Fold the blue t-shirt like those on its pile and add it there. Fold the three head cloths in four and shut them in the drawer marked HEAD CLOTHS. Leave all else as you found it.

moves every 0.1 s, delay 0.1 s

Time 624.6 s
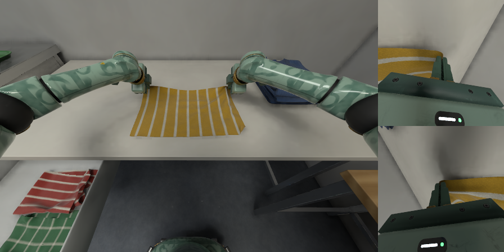C550 R548589387500575567500567425002e594545295 L446589388500575566500434575002e401545295 E500550

hold
hold
R500498499 L500498499
R500494498 L500494498
R500488496 L500488496
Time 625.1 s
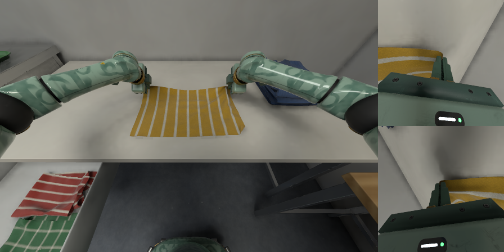C550 R548588388500575567500567425002e594545295 L446588388500575567500433575002e401545295 E500550

R501480493 L500480492
R501476490 L501476489
R501477486 L500477486
R500479483 L500479483
R500482480 L500482480501500500500
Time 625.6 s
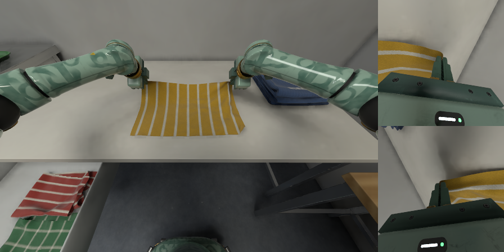C550 R549578382500574567500567426002e598540292 L446578383500574567500433574002e397540293 E500550

R500485477 L500485477
R501488475 L500488475
R500491474 L500491474
R500495473500500500500 L500494474
R500498473 L499498473
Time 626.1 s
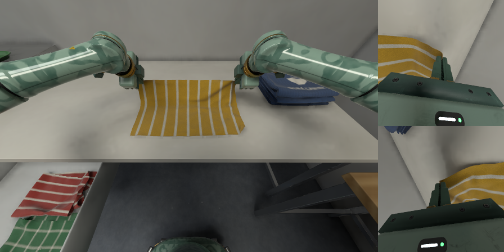C550 R548572370500574567500567426002e605537287 L446572370500574568500432574002e389537288 E500550

R500502474500500500500 L500502473
R500506475 L500506474500500500500
R500509475501500500500 L500509475e489500491
R500511476e510501491 L500511475501500500500e490501491
R500511476 L500510475
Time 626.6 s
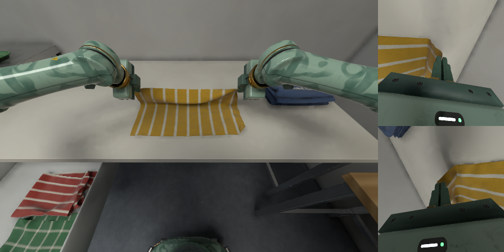C550 R549574356500573568500568427002e611537282 L446574356500573568500432573002e383537283 E500550

R500510477500499500500 L499511475
R500512477 L500512475500499500500
R500513477501500500500 L501513476501499500500
R500514477501500500500 L500514477
R500514478 L499514477
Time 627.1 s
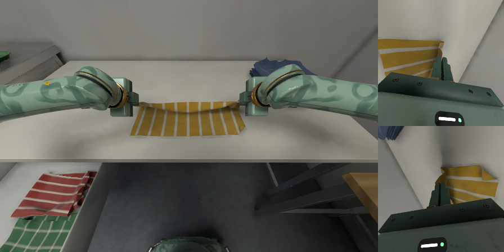C550 R548581344499572569500569428002e616540278 L446581343500572569499431572002e379540279 E500550

R500514479 L500514477501500500500
R500515478501500500500 L500514477
R500515478 L500515478
R501514479 L500515479
R500512483 L500512482
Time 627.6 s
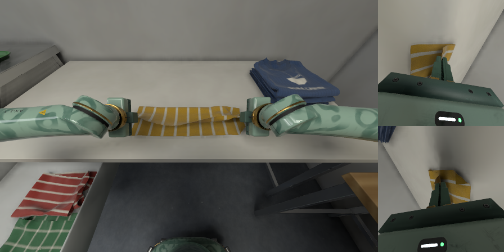C550 R548589333499571570500570429002e618545274 L446589331500572570499430572002e376545275 E500550

R500508488 L500508487
R500505493 L500504493
hold
hold
hold
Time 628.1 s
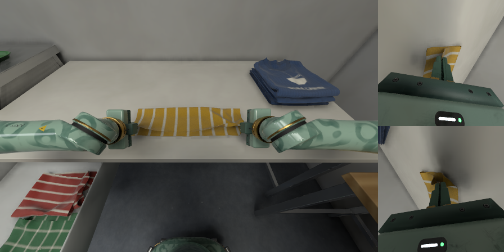C550 R548592328499572570500570428002e619546274 L446592327500572570499430572002e376546275 E500550

R500499500500499500500
hold
L500500501
hold
hold
hold
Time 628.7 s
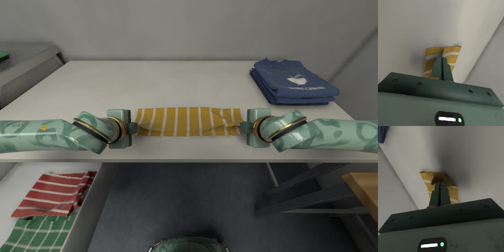C550 R548592328499572570501570428002e619546273 L446592327500572570499430572002e376546275 E500550

R500500498 L500500498
R500501496501501499500 L500501497501500500500
R500502493 L499502496
R500502492501501500500 L499502495501500500500
R501502491502501500500 L500503494502500500500
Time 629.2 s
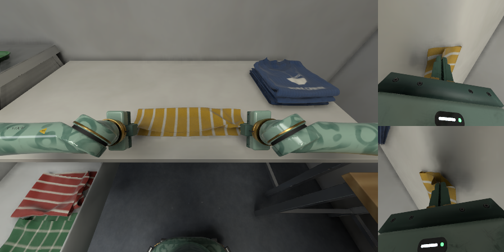C550 R548593326500571570500570429002e619547273 L446593326500571570499430571002e376547274 E500550

R501503491 L500503494
R500502493501501500500 L499502496
R500501495 L499501497501501501500
R500501497
hold
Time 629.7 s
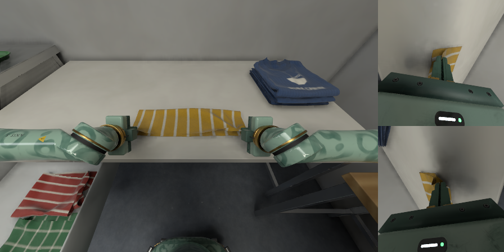C550 R549594323501570572500572430002e619549273 L446594324500569572501428569002e375548273 E500550

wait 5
R499500500
hold
hold
hold
hold
R501498500501500500522 L500498500500500500522
R500497500
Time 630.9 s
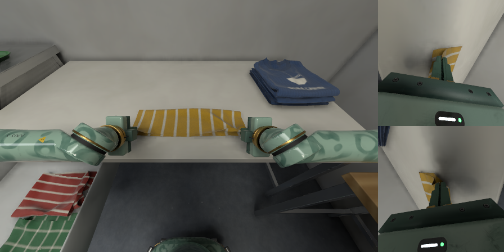C550 R548594323501570572500572430002e619549273 L446594324500570572501428570002e375548273 E500550

R500498499500500500500 L500498499
hold
hold
hold
hold
R500500498498500500500 L500500498498500499500
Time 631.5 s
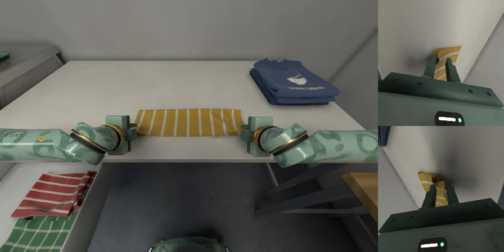C550 R548594323501570572500572430024e619549273 L446594324500570572501428570024e375548273 E500550

R500500496495500500500 L500500496495500499500
R500499494493500500500 L500499495493500500500
R499499493491500500500 L501499493491500500500e502489504
R499498492490500500500 L501499491489500500500
R500498491489500500500e500487502 L500498491489500500500
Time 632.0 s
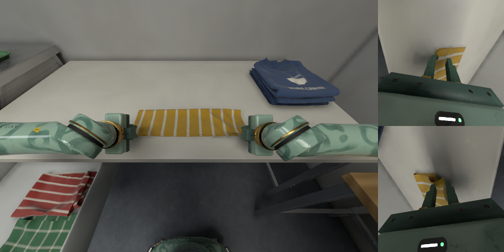C550 R548594320501579562500562421024e619545274 L446594321500579561500439579024e375544274 E500550

R500497489489500500500 L500498490489500500500
R500496488489500500500 L501497489489500500500
R500495488489500500500 L500496488489500500500
R500494488489500500500 L500493488490500500500
R500492489490500500500 L500491489490500500500
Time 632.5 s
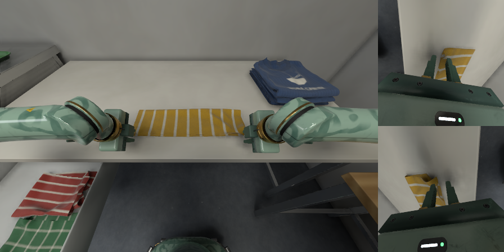C550 R548592314500589545500545411024e619540275 L446592315500589545500455589024e376539275 E500550

R500489492490500500500 L500489491490500500500
R500485495490500500500 L500485493490500500500
R500481496491500500500 L500481495491500500500
R500479497493500500500 L500479496493500500500
R500480498494500500500 L500480497494500500500
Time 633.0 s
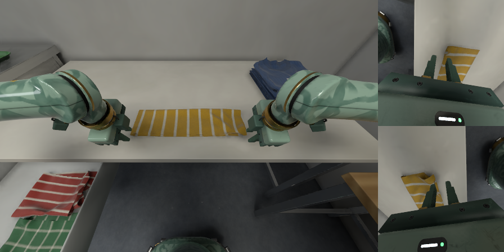C550 R548584311500596529499529404024e618532275 L446584312500595530500470595024e377532276 E500550

R500483498495500500500 L500484498495500500500
R500488499497500500500 L500488499496500500500
R500494499 L500493499
hold
hold
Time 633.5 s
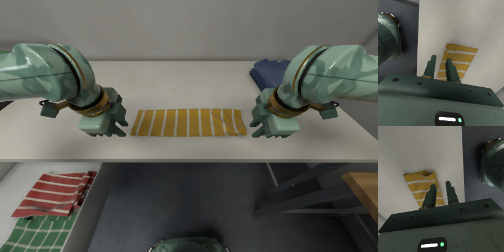C550 R548579311500597525500525403024e617529276 L446579311501597524500476597024e377528276 E500550

R500499500
hold
B502499503
B505498508
B509496514
B512495520
B515494525
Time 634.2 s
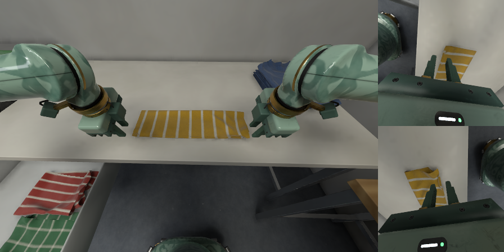C550 R548579311500597525500525403024e617529276 L446579311500597524500476597024e377528276 E500550

B517493529
B520492532
B521491535
B522491537
B523491537
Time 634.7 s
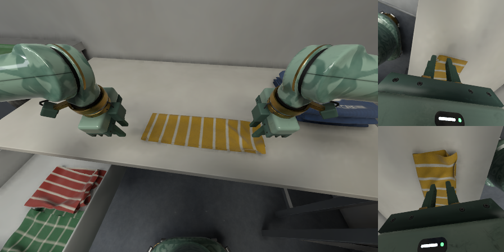C550 R548579311500597525500525403024e617529276 L446579311500597524500476597024e377528276 E500550

B523491537
B522491536
B521491534
B519492530
B516493526
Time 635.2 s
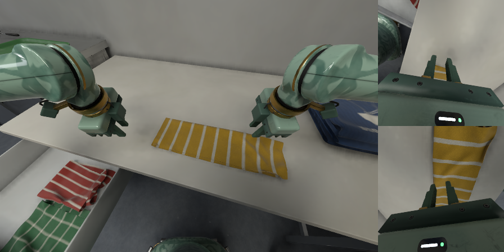C550 R548579311500597525500525403024e617529276 L446579311501597524500476597024e377528276 E500550

B513494522
B510496517
B506498511
B503499505
hold
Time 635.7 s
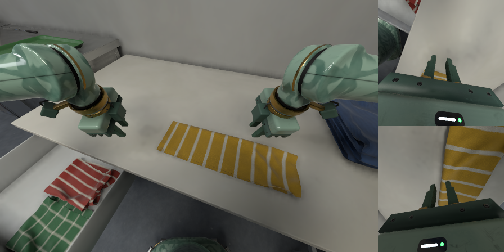C550 R548579311500597525500525403024e617529276 L446579311501597524500476597024e377528276 E500550

hold
hold
hold
R494499503498497500514 L502499498499497499514
R487498507496493500500 L505498497498494499500
R478498512494489500500 L508498497498492498500
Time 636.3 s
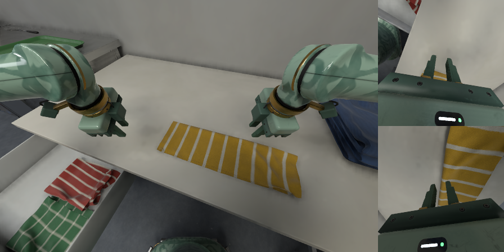C550 R547578312500597523503523403038e615529278 L447578311501597523497477597038e378528277 E500550

R473498514493486501500 L510498496497489498500
R470498515492485501500 L510498495496488497500
R471498514492485501500 L511497496496488497500
R471499513492485500500 L511498496497488497500
R471499512492485500500 L512499496497488497500
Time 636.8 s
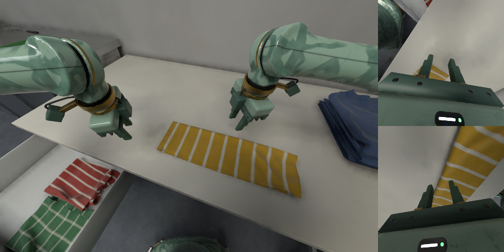C550 R532578320495600508528509404038e600529291 L452578309501598517476483596038e383524281 E500550

R471498511492485501500 L511499496496487497500
R471498510492485501500 L511499497496487497500
R472499508492485501500 L512499498496488497500
R472500507493485501500 L512500498497488497500
R472500506494486502500 L511500499497486498500
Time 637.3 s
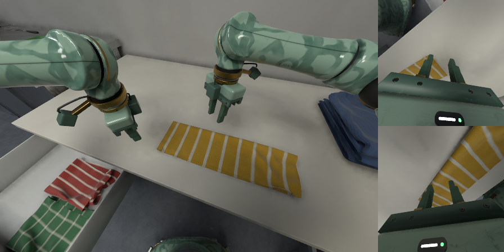C550 R517577325495599490553494416038e582530300 L458577308503599511454492588038e388521284 E500550

R471501505496486503500 L511501498497484498500
R471503505497485504500 L511503499497483498500
R471505505497485505500 L511505499498483499500
R472507505497486505500 L511506499498484499500
R472508504497486505500 L511507499497484499500
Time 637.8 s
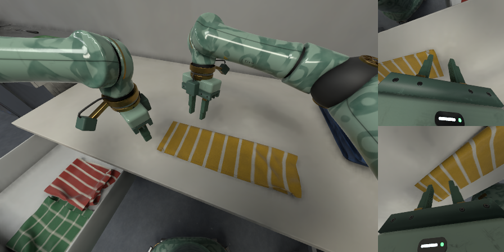C550 R501579329493598479575491434038e565535303 L464579308502600507429497571038e393518288 E500550

R472509504497486505500 L511509500497483499500
R472510503497486505500 L512510500497483499500
R472511502498486504500 L512511500498483499500
R473512501498486504500 L511511500498484499500
R478510500498488504500 L509509501498487499500
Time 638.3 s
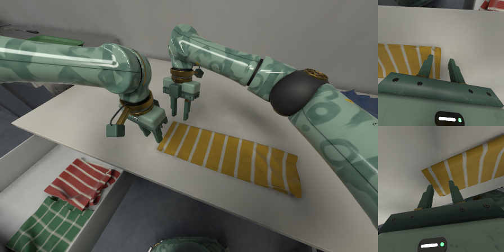C550 R486585331492595471590494457038e546541303 L470585308502600502411501545038e400518292 E500550

R484507500499492503500 L507507501499490499500
R492503500500496501500
L501500499500498499500
L500499499
hold
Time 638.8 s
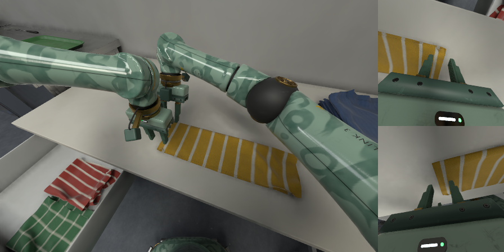C550 R481587331493594468594496467038e540542302 L473587308504600501406503534038e401519293 E500550

R500500500 L500500499
R500503500 L500503499
R500507500501500500500 L500508500500501500500
R501511502502500500500 L500513500
R502514502503500500500 L501515499
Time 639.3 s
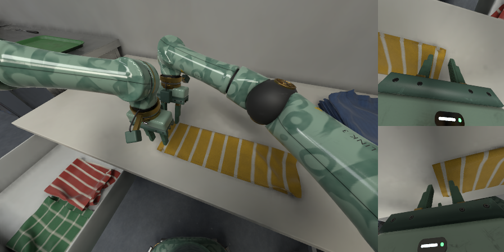C550 R481590331493595469594497467038e540544301 L472591308504600500406504535038e401521294 E500550

R501512502 L501514499
R501509501502501499500 L500510499
R500504500 L499505499
R500501500500500500500
hold
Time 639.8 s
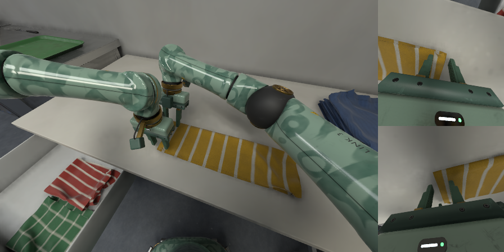C550 R481595332493596472594497466038e540547301 L473595308504600500406504535038e402524294 E500550

hold
R500500499 L500500500
R500504498 L501504500
R500508498 L501508499
R500509499 L500508499
R500506499 L500506500
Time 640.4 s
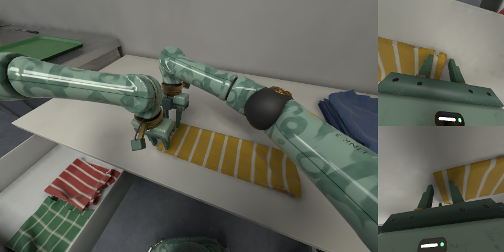C550 R481597332493596471594497466038e540548301 L473598308504600500406504534038e402526295 E500550

R500504498 L500504500
R500503498 L500503499
R500504499
hold
hold
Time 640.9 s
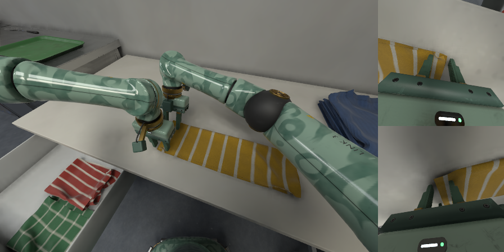C550 R481598332493596472594497466038e540549301 L473599309505600501406504534038e402527295 E500550

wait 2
R500503499500500500493 L500502500500500501493
hold
R500503500500500501493 L499502500500500501493
R499503500500500501493
R499503500500500500493 L499502500500500501493
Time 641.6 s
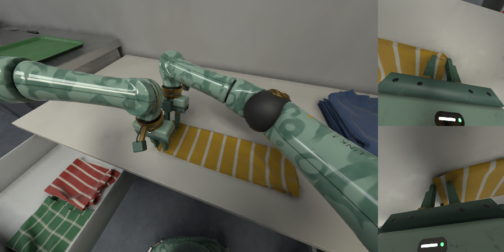C550 R481598332493596472594497466024e540549301 L473599308504600500406504534025e402527295 E500550

hold
R500503500500500501493 L499503500500500500493
hold
R500503500500500500494 L499503500500500501495
hold
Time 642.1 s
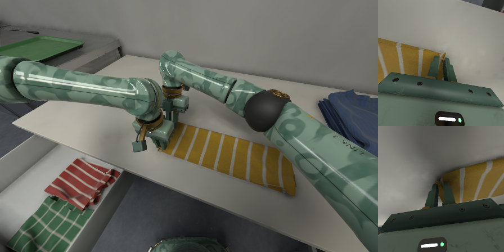C550 R481598332493596471594497466009e540549301 L473599309504600500406504534009e402527295 E500550

R500503500501500500497 L499503499500500501497
hold
R501504501500500500497 L499502499500501500497
hold
L500503499
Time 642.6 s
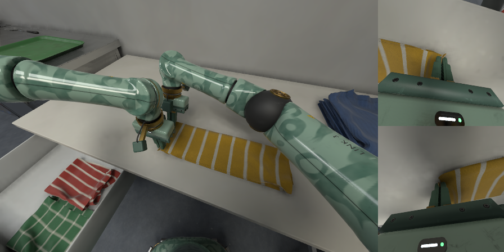C550 R481598331493596471594497466002e540549301 L473599309504600501406503535003e402527295 E500550

R501503501
hold
R501504501 L499503499
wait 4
R502500501501500500500 L500498499500500501500
R503495501502500500500 L501493498501499501500
R505487500503501501500 L503486497502499502500
R506480500504501501500 L504481496503500502500
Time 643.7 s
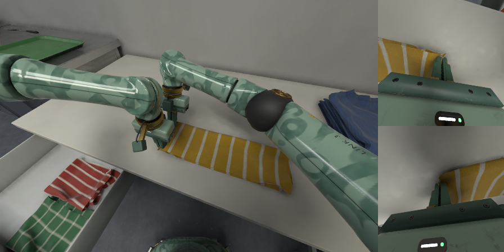C550 R481597331492596473594498466002e544548302 L473597308503600503406502534003e403523295 E500550

R506478500504500501500 L504478496503500502500
R505480501503500501500 L503479497503500503500
R504483501503500501500 L502483497
R504487501 L502488497501500502500
R503493501 L501493497
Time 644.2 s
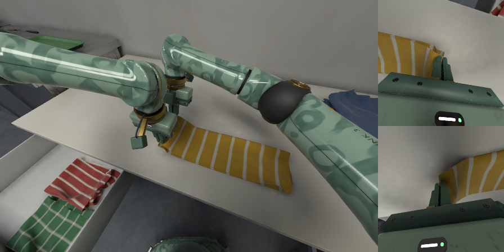C550 R483587331489597478594503466002e549544303 L475587308500600508406497534003e406515294 E500550

R502497502501501500500
hold
hold
R504494500502500500500 L502495497500500500500
R507488498503500500500 L505490495501500501500
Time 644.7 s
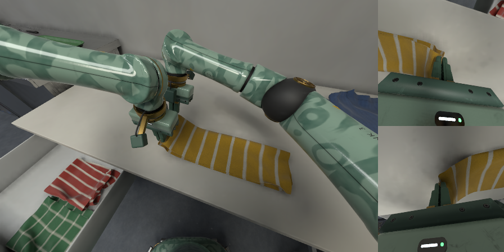C550 R484586331489597478594503465002e550543303 L475585308499600509406496534003e406514294 E500550

R511482496504500501500 L510483494503500501500
R514478495504500501500 L514479493504500501500
R517477494504500502500 L517479492504500502500
R519479493504501502500 L518480492504500502500
R522481492503501502500 L520482491503500502500
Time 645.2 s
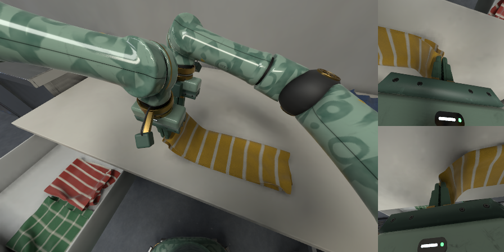C550 R490576328486598485594508466002e562538304 L482576305497599516406492533003e415504293 E500550

R523482492502500502500 L522483490502500502500
R524485492502500502500 L524485490501500502500
R524487492 L524488490501500502500
R521491493501500501500 L520492491501500502500
R515494495501500501500 L514494493
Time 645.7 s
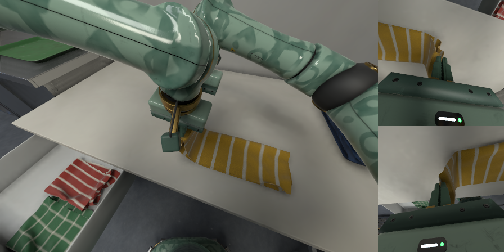C550 R502568323482598488593513465002e576535302 L493569301494598520406487533003e428496291 E500550

R508497498 L507497496
R503498500 L502499498500500500500
hold
hold
hold
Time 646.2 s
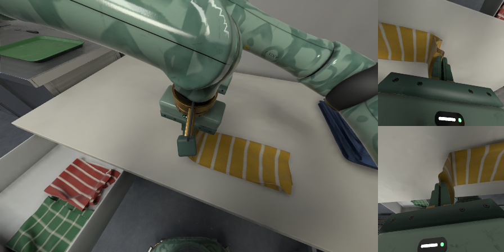C550 R505567322481598488593514465002e578535301 L496568300493598521406486532003e431495291 E500550

hold
B499497500
B496489500
B493479500
B490470500
B487463500
